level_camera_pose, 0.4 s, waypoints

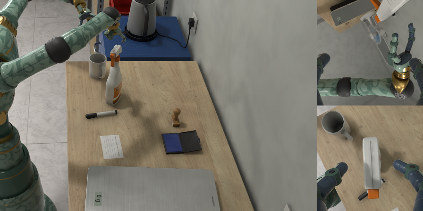R -55 1002 1576, 13 87 48, 97 0 -26, 44, tips 0 -27 96, 0 28 97. L -161 1003 1647, 47 31 -83, 80 -53 26, 78, tips 0 44 96, 0 -44 97. Camera 1314, 7 64 76, 99 -11 0
R486751644513587548597500474044t500500500i500500500 L460751662547531417580447526078t500500500i500500500

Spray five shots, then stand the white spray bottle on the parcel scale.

R487763646513587548597500474031t500506500i500492500 Lt500501500
